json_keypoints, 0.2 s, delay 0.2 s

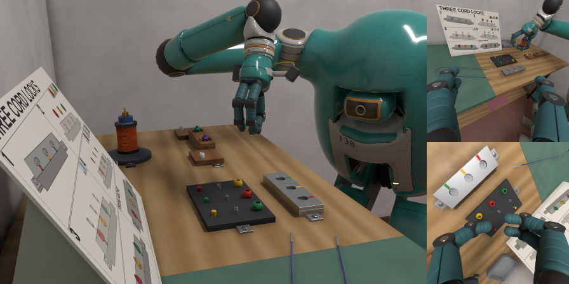R 492 -104 129, 39 14 -91, 87 26 41, 18, tips 0 -18 129, 12 17 130, -12 17 130. L 452 270 216, 36 -87 -33, -91 -41 8, 126, tips 0 75 145, 12 -74 147, -12 -74 147. Base. Camera 1120 312 338, -75 -60 -29, -62 78 -2
{"right": {"points": [444.7, -120.5, 238.0, 475.1, -108.9, 121.0, 508.2, -99.0, 136.7], "thumb": [0.0, -17.9, 129.1], "index": [11.5, 17.2, 130.4], "middle": [-11.5, 17.2, 130.4]}, "left": {"points": [408.2, 374.8, 255.8, 385.4, 240.3, 222.3, 518.1, 300.1, 210.2], "thumb": [0.0, 75.2, 145.4], "index": [11.5, -74.1, 146.5], "middle": [-11.5, -74.1, 146.5]}, "base": [0.0, 0.0, 0.000]}

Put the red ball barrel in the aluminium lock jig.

{"right": {"points": [457.7, -114.9, 227.9, 478.0, -107.1, 108.4, 512.5, -96.6, 121.0], "thumb": [0.0, -18.1, 128.9], "index": [11.5, 16.6, 130.4], "middle": [-11.5, 16.6, 130.4]}, "left": {"points": [408.2, 374.7, 255.6, 385.4, 240.2, 222.1, 518.1, 300.1, 210.0]}}
